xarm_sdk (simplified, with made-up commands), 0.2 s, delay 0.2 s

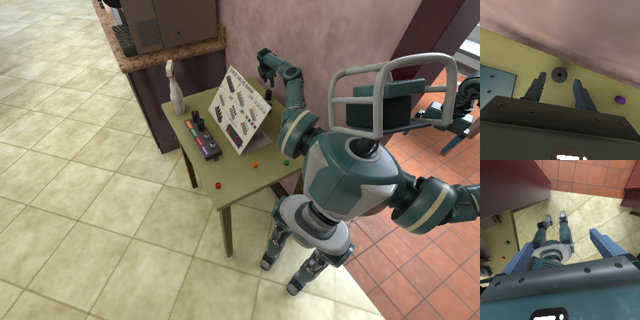R 279 -139 360, -1 0 -100, 0 -100 0, 110. L 512 665 120, 34 -3 -94, -19 -98 -4, 53. Base. Camera -536 -18 907, 47 41 -78, 66 -75 1
right.set_servo_cartesian([279.2, -139.2, 360.0, -179.8, 0.6, 0.0])
right.set_gripper_position(850)
left.set_servo_cartesian([511.6, 664.8, 119.9, -177.7, -20.1, -11.9])
left.set_gripper_position(406)
base.move(0.0, 0.0, 0.0)

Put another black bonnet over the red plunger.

right.set_servo_cartesian([279.1, -139.1, 359.7, -179.8, 0.6, 0.0])
left.set_servo_cartesian([522.1, 663.5, 87.8, -179.4, -21.0, -5.7])
base.move(-0.1, 0.0, 0.0)
